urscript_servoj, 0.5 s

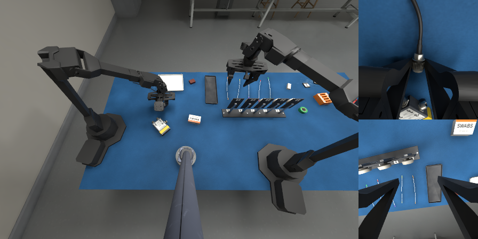R joints 46 11 77 -1 92 43, 348 -174 216, 0 -2 -100, -5 100 -2, 66. L joints 51 13 117 3 50 -120, 279 188 14, -2 -3 -100, 19 -98 3, 19. Camera -99 12 647, 43 9 -90, 20 -98 0
servoj([0.8071, 0.1926, 1.3503, -0.0151, 1.6128, 0.7514]) # right
rq_move(0) # right
servoj([0.8894, 0.2189, 2.0405, 0.0493, 0.8727, -2.0987]) # left
rq_move(181) # left

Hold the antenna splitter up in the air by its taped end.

servoj([0.9238, 0.2432, 1.8145, 0.0506, 1.0707, -2.2337]) # left
rq_move(200) # left
